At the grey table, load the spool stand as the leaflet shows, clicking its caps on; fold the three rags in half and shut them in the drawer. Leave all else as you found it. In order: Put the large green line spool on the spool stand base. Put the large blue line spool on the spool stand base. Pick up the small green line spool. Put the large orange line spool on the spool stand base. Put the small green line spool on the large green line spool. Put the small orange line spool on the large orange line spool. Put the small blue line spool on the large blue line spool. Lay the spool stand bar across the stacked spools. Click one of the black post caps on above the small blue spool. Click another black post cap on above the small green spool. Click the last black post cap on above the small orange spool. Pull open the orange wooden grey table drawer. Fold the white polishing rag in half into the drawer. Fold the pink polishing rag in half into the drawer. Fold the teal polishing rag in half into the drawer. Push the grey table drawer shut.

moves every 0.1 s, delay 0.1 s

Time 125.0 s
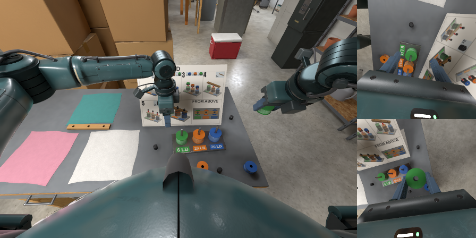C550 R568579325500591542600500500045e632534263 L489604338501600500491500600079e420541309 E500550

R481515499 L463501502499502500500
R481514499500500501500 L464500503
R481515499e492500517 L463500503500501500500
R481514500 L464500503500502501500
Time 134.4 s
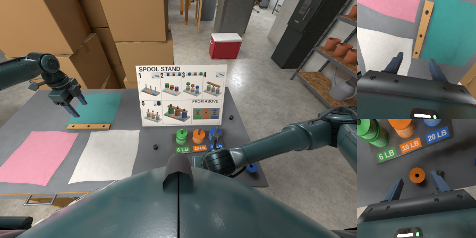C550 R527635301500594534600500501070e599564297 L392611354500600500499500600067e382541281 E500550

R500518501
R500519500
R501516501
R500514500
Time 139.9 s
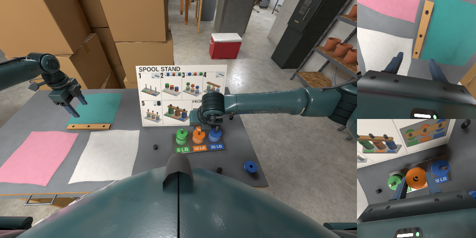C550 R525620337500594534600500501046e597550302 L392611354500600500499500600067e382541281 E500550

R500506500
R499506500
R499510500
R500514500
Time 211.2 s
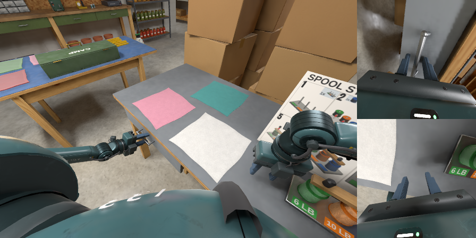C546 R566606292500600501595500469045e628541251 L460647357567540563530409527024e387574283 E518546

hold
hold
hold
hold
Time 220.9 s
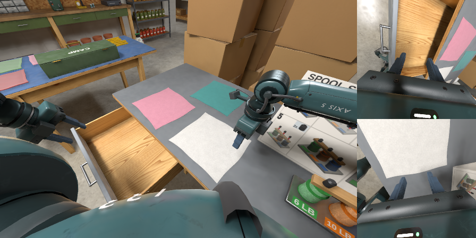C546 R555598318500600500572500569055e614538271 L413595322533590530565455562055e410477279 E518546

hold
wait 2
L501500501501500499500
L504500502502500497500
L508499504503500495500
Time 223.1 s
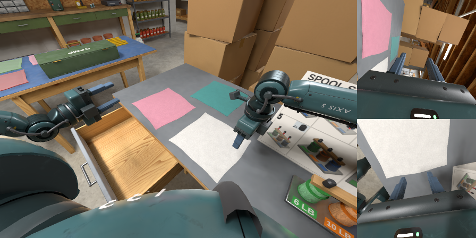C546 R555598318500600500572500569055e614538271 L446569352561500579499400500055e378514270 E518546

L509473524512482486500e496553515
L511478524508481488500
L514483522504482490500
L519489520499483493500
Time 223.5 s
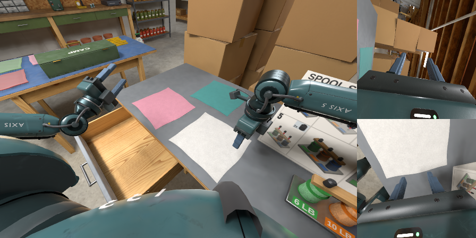C546 R555598318500600500572500569055e614538271 L451557362537473589481404479055e376535277 E518546

L525492518494485495500e521541535
L529497515489488496500e526531538
L530501511485490497500e527523537
L526508507481492498500e527515533
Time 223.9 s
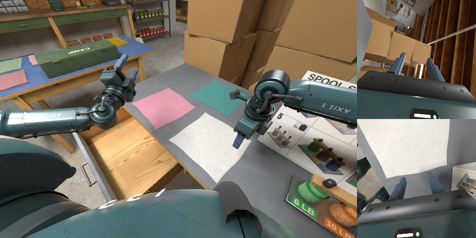C546 R555598318500600500572500569055e614538271 L462553371513479597477404483055e387555294 E518546

L520513504478493498500e524505529
L512518501476493498500e521496525
L504521497475491498500e516492521
L497524492475490499500e513487517
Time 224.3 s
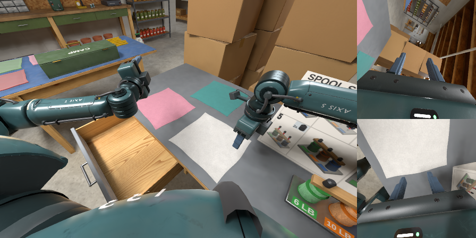C546 R555598318500600500572500569055e614538271 L469557372503505600475403506055e394556303 E518546

L492525488475489500500e512483515
L488525486475488502500e510483513
L488524484474489505500e510483512
L491523484473492509500e514483513
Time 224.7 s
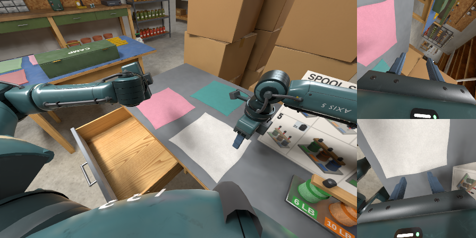C546 R555598318500600500572500569055e614538271 L467567368488539591472411535055e399549310 E518546

L497522484473496512500e515485514
L506521487472502514500e520486516
L517521491470509514500e526486518
Re500497500 L528521494468516514500e530490519
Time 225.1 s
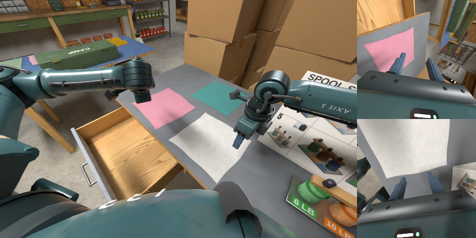C546 R555598318500600500572500569055e614538271 L466577361473570566485429569055e408541317 E518546

L536520496469521511500
L541518497472523508500e534492517
L541516497475523505500e532491514
L541511497478523502500e530492512
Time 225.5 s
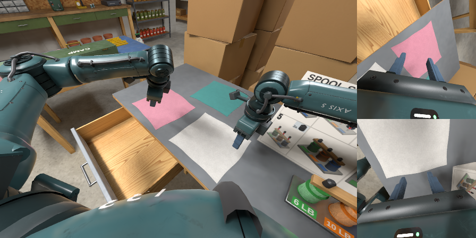C546 R555599318500600500572500569055e614537271 L479585360476587542513460591055e418540323 E518546

L539509496481522499500
Re500501501 L537507496483520498500e527495507
R500500501 L535504495485518497500
Re500500500 L533502495488517497500e524492504
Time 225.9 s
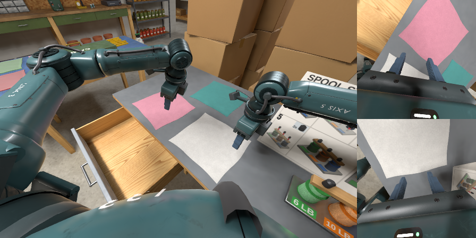C546 R555599318500600500572500569055e614538271 L495589359485596522542487590055e431538327 E518546

R500500500 L530502495490516496500e520494503
L528500496491514496500e519493502
L525498496492511496500e516496501
L521499496494509496500e514496501
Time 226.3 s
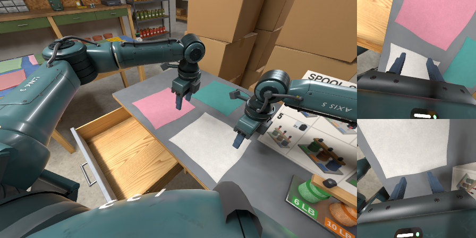C546 R555598318500600500572500569055e614537271 L509589357494600507563498578055e442534329 E518546

L517499497495508496500e511499501
L514499497496507497500e508498500
L511500498497505498500e507500500
L507499499499503499500e505499500
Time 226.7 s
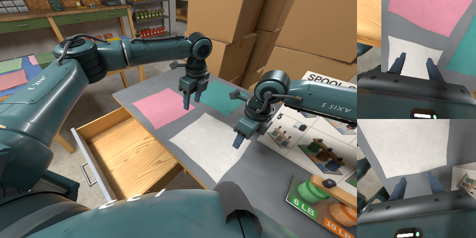C546 R555598318500600500572500569055e614537271 L516589355499600501570500571055e446534329 E518546

Le502499500
hold
hold
hold
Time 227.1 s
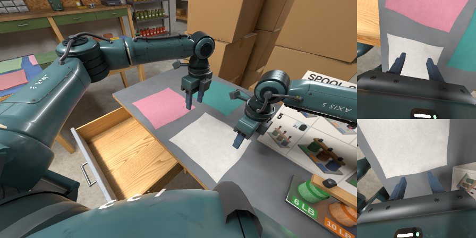C546 R555598318500600500572500569055e614537271 L517588355500600500572500569055e447533329 E518546

R499504500 L501506499
R497509499 L502513498
R497513499 L502519497
R497514499 L502520497500500499500
R496515499 L502522496
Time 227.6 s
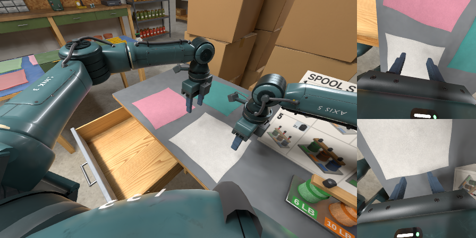C546 R554601318500600500572500569055e613538271 L518593354500600500572500569055e447535329 E518546

R496516499 L502524497
R497516500 L501525497
R498517500 L501525498
R499517500 L501525498499500500500e504508500
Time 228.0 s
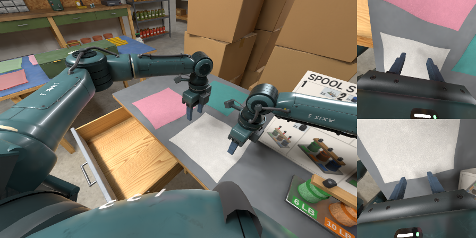C546 R553608317500600500572500569055e612542272 L519602353500600500572500569055e447541329 E518546

R499517499 L501524499e505508500
R499516499 L500522500
R499514500500499500500 L500521500
R500513500 L500519500
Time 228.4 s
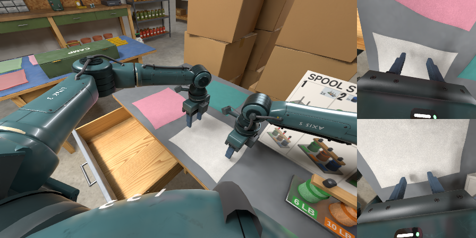C546 R553615317500600500572500569055e611545273 L519612352500600499572500569055e448545329 E518546

R501511500 L500517500
R500506500 L500510500
hold
R500500500
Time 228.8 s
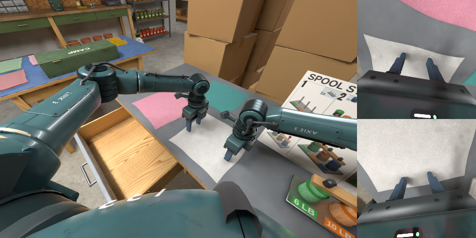C546 R553619317500600500572500570055e611547273 L519619352500600499572500569055e449548329 E518546

hold
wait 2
R500502500 L500502500
R500503500 L500503500
R500504500 L500504500
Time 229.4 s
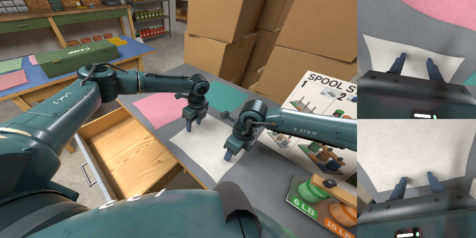C546 R553620317500600500572500570055e611548273 L519620352500600499572500569055e449548329 E518546

R500504500 L500504500
R500504500 L500504500
R500503500 L500503500
hold
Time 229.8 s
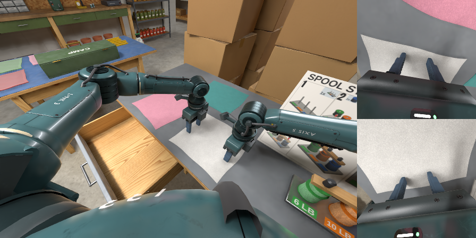C546 R553621317500600500572500570055e611548273 L519621353501600500572500569055e450549329 E518546

hold
R500503500500500500492 L500502500500500500492
hold
hold
hold
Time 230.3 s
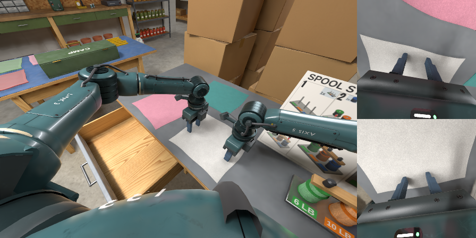C546 R553621317500600500572500570047e611548273 L519621353501600500572499569047e449549329 E518546

R500503500500500500493 L500502500499500500493
hold
hold
hold
R501503501500501500492 L499502500500500501493
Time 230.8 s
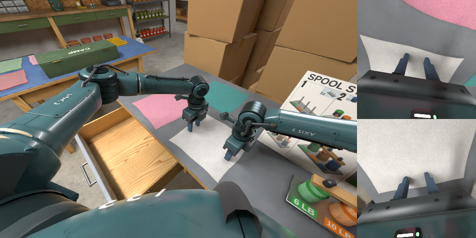C546 R552621317500600500572501570041e611548273 L519621353501600500572499569040e449549329 E518546

hold
hold
hold
R501503500500500500493 L499502499499500500493
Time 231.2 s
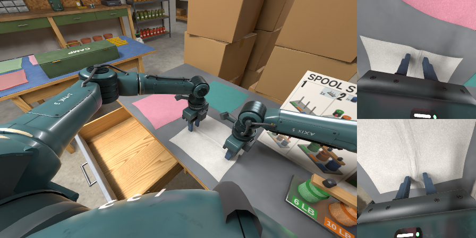C546 R552621318500600500572501569033e611548273 L519621353501600500572499569033e450549329 E518546

hold
hold
hold
R500503500500500500493 L500502500499500501493
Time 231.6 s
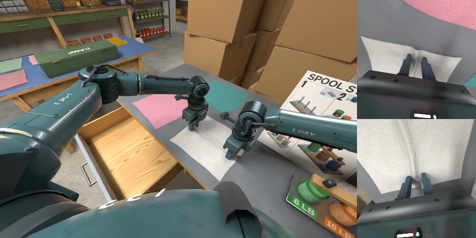C546 R553621318500600500572501569027e611548273 L519621353501600500572499569026e449549329 E518546

hold
hold
L499502499500499500500
R501503500500500500492 L499502499500499500493
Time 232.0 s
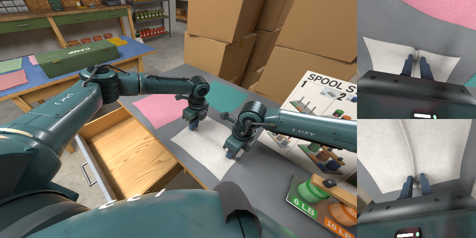C546 R552621318500600500572500569021e611548273 L519621353500600500572500569020e450549329 E518546

hold
hold
hold
R501503499500500500495 L499502500499500500495
hold
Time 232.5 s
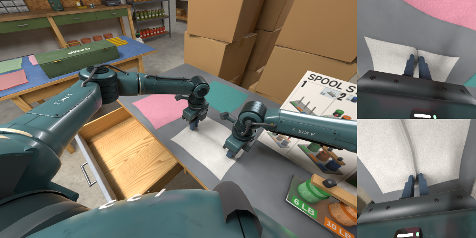C546 R552621318500600500572500569013e611548273 L519621353501600500572499570013e450549329 E518546

hold
hold
R501503500500500499495 L500502500500500500495
hold
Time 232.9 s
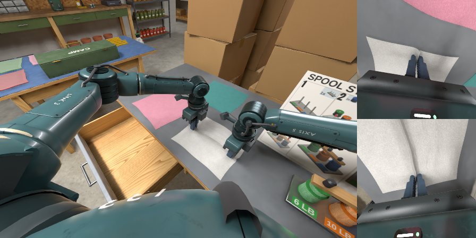C546 R552621318499600500572500569003e611548273 L519621353501600500572500570003e449549329 E518546

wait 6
L500502500
hold
hold
R501502500 L500500500
R501499500 L500498500
R501496500 L500495500
R501492500 L500491500
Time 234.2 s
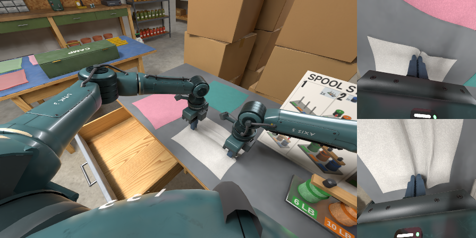C546 R552620317500600500572500569002e611548273 L519620352501600500572500570002e449549329 E518546

R500488499 L500488500
R500486499 L500486501
R500484500 L500484500
R501482500 L499482500
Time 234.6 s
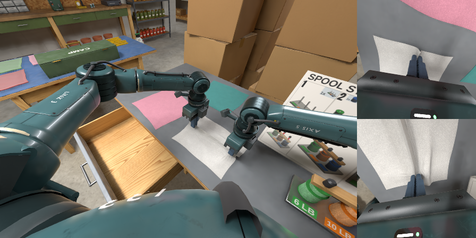C546 R552616317500600500572500569002e611546273 L519616352501600500572499569002e449547329 E518546

R500480500 L499479500
R500479500 L500478500e499487501
R500478500 L500479500500500501500e501485501
R500478500 L500479500
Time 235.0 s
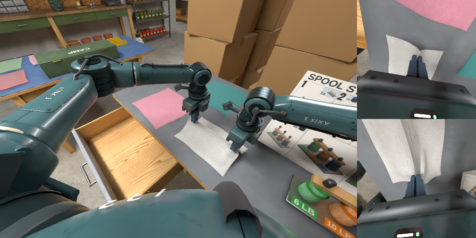C546 R553608317500600500572500570002e612542272 L519608352501600500572499570002e448543329 E518546

R501478500 L499479500
R500479500 L499478500
R500479500 L500479501
R500480499 L500480500
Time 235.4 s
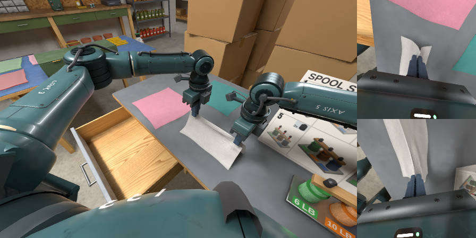C546 R553597317500600500572500569002e612537272 L519597352500600500572500570002e447537329 E518546

R500481499e499487500 L500481500
R500482500 L500482500
R500484500 L500483501
R500485500 L500485500
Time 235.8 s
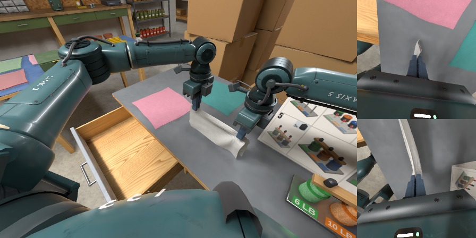C546 R552590317500600500572500570002e612533272 L519590352500600500572500570002e447534329 E518546

R500488500 L500488500
R500491500 L499491500
hold
hold
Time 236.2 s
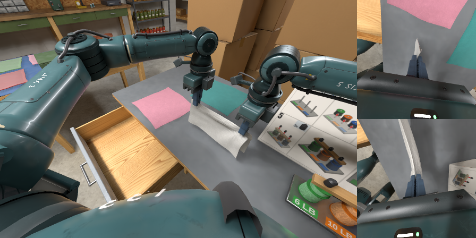C546 R552585317500600500572500570002e612530272 L519585352500600500572500570002e447532329 E518546

R501500500 L500500500
hold
hold
hold
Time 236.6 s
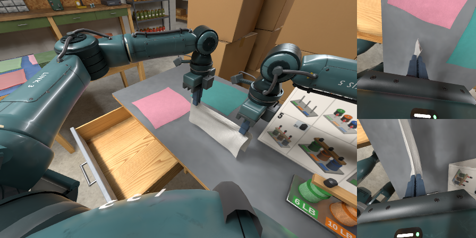C546 R553584317500600500572500570002e612530272 L519584352500600500572500570002e447532329 E518546

hold
hold
hold
hold
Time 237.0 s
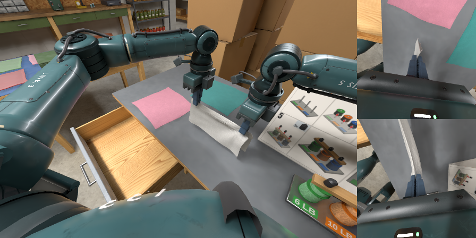C546 R553584317500600500572500570002e612530272 L519584352500600500572500570002e447532329 E518546

hold
hold
hold
hold
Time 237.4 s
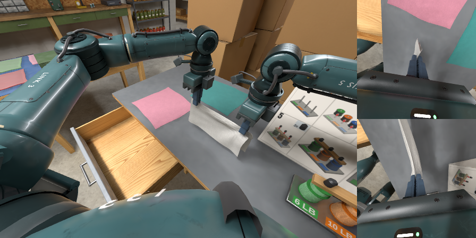C546 R553584317500600500572500570002e612530272 L519584352500600500572500570002e447532329 E518546

hold
hold
hold
hold
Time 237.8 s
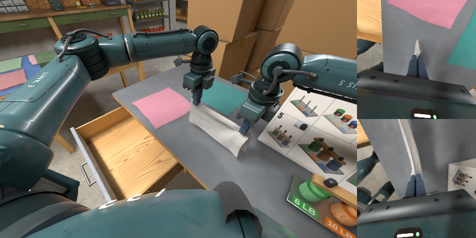C546 R553584317500600500572500570002e612530272 L519584352500600500572500570002e447532329 E518546

B500500504
B500500516
B500500534
R499500500 B500500550
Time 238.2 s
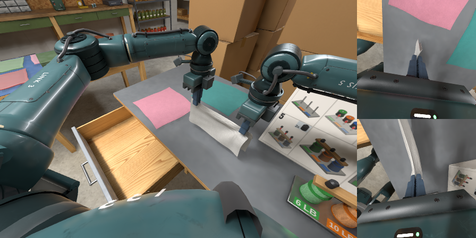C546 R553584317500600500572500569002e612530272 L519584352500600500572500570002e447532329 E518546

B500500562
B500500569
B500500569
B500500563
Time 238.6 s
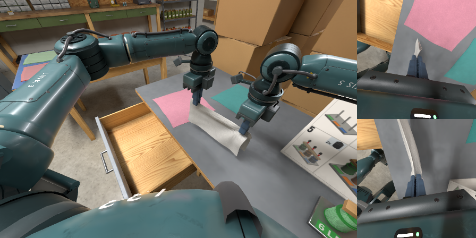C546 R552584317500600500572500569002e612530272 L519584352500600500572500570002e447532329 E518546

B500500552
B500500537
B500500519
hold
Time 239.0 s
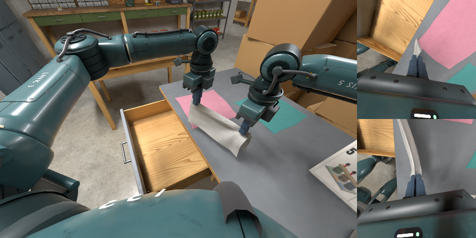C546 R553584317500600500572500569002e612530272 L519584352501600500572500570002e447532329 E518546

hold
hold
hold
L500500500
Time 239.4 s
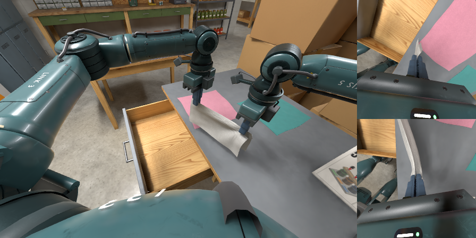C546 R553584317500600500572500569002e612530272 L519584352500600500572500569002e447532329 E518546

hold
hold
hold
hold
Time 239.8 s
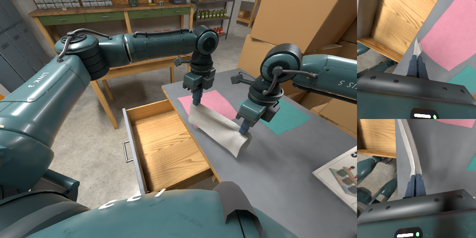C546 R553584317500600500572500569002e612530272 L519584352500600500572500570002e447532329 E518546

hold
hold
hold
hold
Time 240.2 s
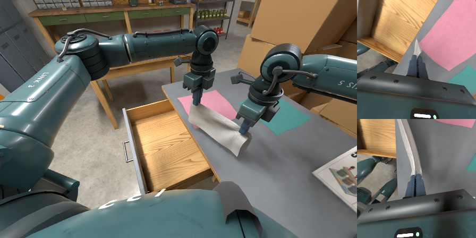C546 R553584317500600500572500569002e612530272 L519584352500600500572500570002e447532329 E518546

hold
hold
hold
hold
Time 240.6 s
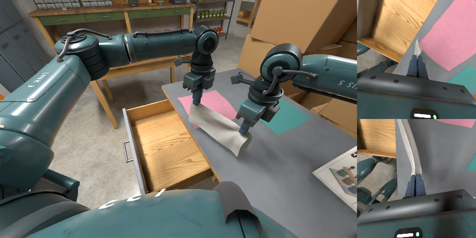C546 R553584317500600500572500569002e612530272 L519584352500600500572500570002e447532329 E518546

hold
hold
hold
R493500500500501500500 L494500502500501500500
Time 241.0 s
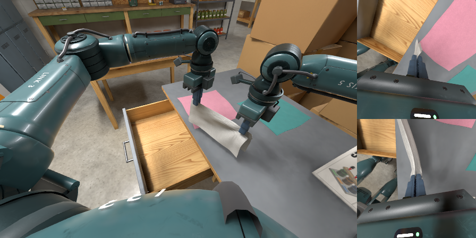C546 R553584317500600500572500569002e612530272 L519584352500600500572500570002e447532329 E518546

R485500500500503500500 L488500503500503500500
R480500500500503500500 L484501504500503500500
R479501500500503500500 L484501504500503500500
R479501500500504500500 L484501504500504500500
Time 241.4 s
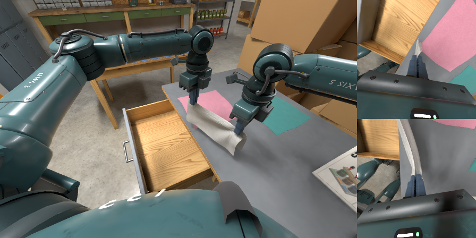C546 R548584317500600500574500567002e609530274 L515584353500600500574500567002e444532329 E518546

R478502500500504500500 L483501504500504500500
R478502500500503500500 L482502504500504500500
R477502500500503500500 L482502504500504500500
R476502499500504500500 L482502503500504501500
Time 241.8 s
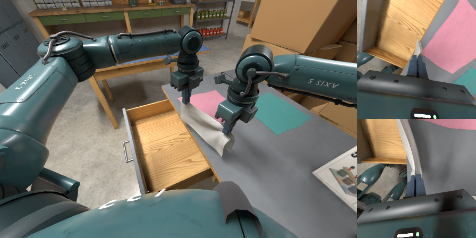C546 R539585317501600500577500563002e603530279 L508585355501600500578500563002e438533328 E518546

R476503499500504500500 L482503503500503501500
R476503499500504500500 L481504502500504500500
R476504498500504501500 L480504502500504500500
R475504498500504501500 L480504502500504500500e482499495
